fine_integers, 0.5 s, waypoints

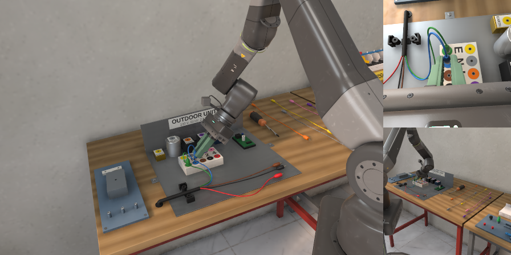R 533 -184 846, 49 52 -71, 73 -68 1, 11. Base. Camera 168 496 1333, 43 -78 -46, -89 -44 -10
53325,-18411,84595,-24289,-10657,-10135,1061,0,0,0

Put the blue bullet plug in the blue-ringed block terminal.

53504,-18322,83595,-24291,-10646,-10121,0,65,13,7
